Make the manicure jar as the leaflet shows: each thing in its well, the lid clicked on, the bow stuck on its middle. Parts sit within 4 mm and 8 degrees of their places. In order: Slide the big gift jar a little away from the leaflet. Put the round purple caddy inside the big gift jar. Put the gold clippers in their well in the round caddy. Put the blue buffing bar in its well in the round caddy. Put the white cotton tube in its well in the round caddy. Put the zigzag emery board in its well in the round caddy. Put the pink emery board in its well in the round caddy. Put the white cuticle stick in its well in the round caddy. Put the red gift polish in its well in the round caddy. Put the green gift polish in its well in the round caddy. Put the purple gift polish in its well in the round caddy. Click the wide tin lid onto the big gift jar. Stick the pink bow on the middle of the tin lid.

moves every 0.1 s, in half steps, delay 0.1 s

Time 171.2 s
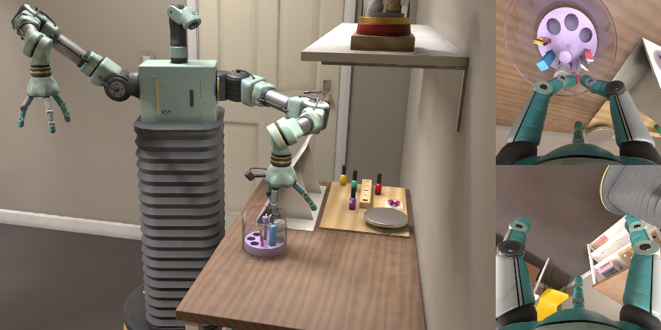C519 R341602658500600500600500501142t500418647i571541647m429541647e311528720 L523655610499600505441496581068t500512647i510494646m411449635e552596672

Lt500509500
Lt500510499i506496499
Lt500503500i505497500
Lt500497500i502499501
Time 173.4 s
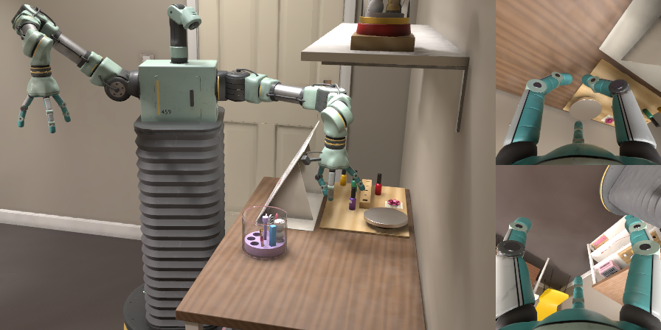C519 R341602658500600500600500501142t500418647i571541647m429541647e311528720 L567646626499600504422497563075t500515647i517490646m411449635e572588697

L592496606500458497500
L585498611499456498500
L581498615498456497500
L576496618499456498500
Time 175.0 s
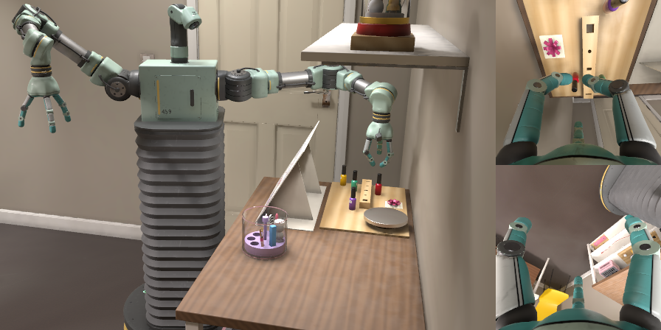C519 R341602658500600500600500501142t500418647i571541647m429541647e312528720 L617646706500600500404500472075t500515647i517490646m411449635e577578765

L547530600
L532542568e493516523
L518546539e499524508
L507532515
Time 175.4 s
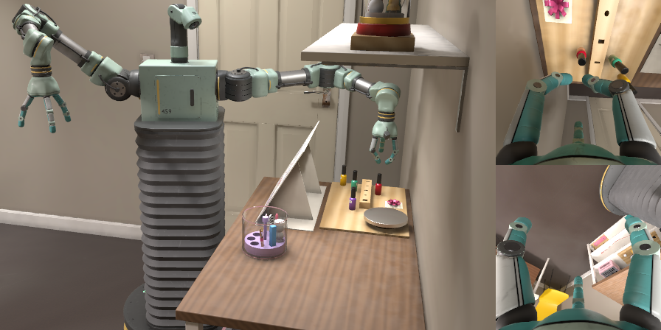C519 R341602658500600500600500501142t500418647i571541647m429541647e312527720 L624651721500600499406500466075t500515647i517490646m411449635e575580770

L500516507
L498502501
hold
hold
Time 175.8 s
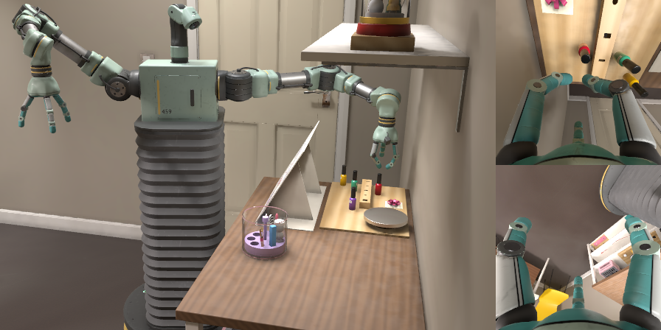C519 R341602657500600500600500501142t500418647i571541647m429541647e312528720 L625655722500600500406500466075t500515647i517490646m411449635e575581770

hold
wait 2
L496496501
hold
hold
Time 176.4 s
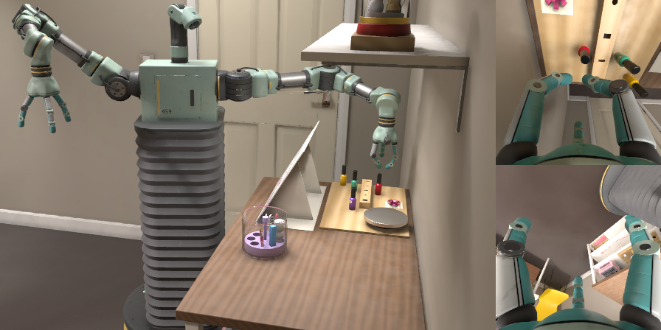C519 R341602658500600500600500501142t500418647i571541647m429541647e312528720 L625655722500600500406500466075t500515647i517490646m411449635e575581770

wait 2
Lt500507500i503498500
hold
Lt500506500
hold
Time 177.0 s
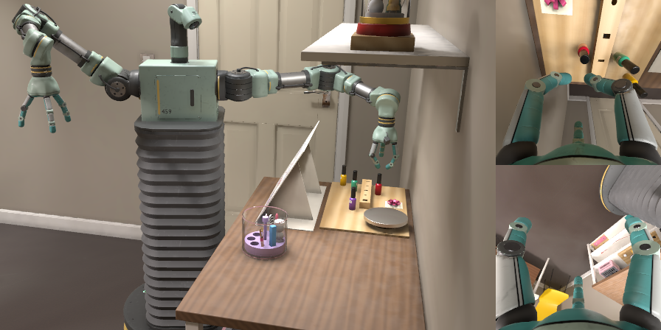C519 R341602658500600500600500501142t500418647i571541647m429541647e312528720 L625655722500600500406500466081t500521647i519489646m411449635e575581770

hold
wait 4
L494496495500478500500
L487496490500456500500
L485496487500438500500
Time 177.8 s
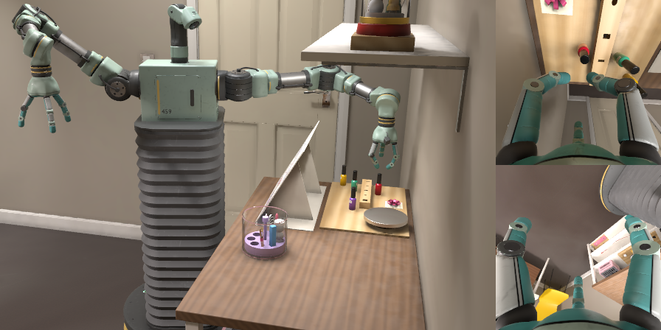C519 R341602658500600500600500501142t500418647i571541647m429541647e312528720 L624655721500600500408500460083t500523647i519488647m411449635e575581770

L485498487500430500500
L486498488500426500500e502512499
L487496490500424500500e502514499
L487496490500422500500e500514500
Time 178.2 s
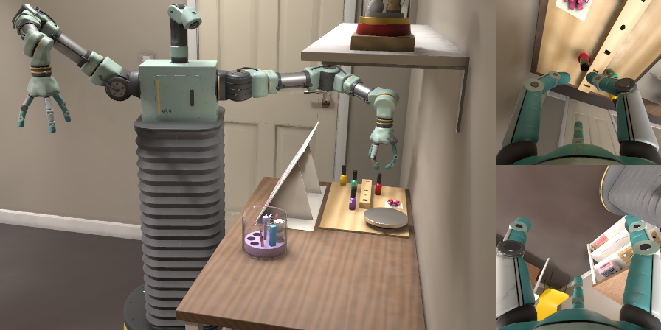C519 R341602658500600500600500501142t500418647i571541647m429541647e312528720 L622655719500600500431500427083t500523647i519488647m411449635e575583770

L487496490500424500500e502512499
L484498489500428500500e502510499
L485496487500436500500e502508499
L487496490500456500500e498506497
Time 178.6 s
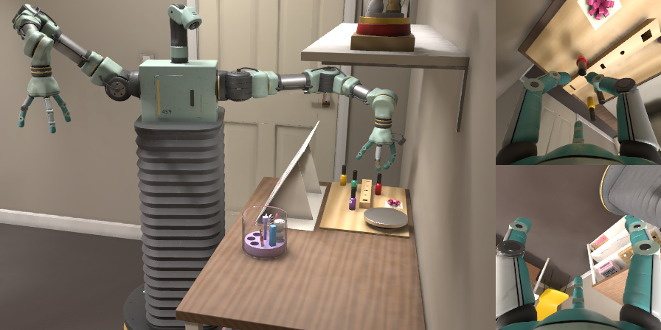C519 R341602658500600500600500501142t500418647i571541647m429541647e312528720 L620655717500600500469500405083t500523647i519488647m411449635e575584770

hold
hold
hold
hold
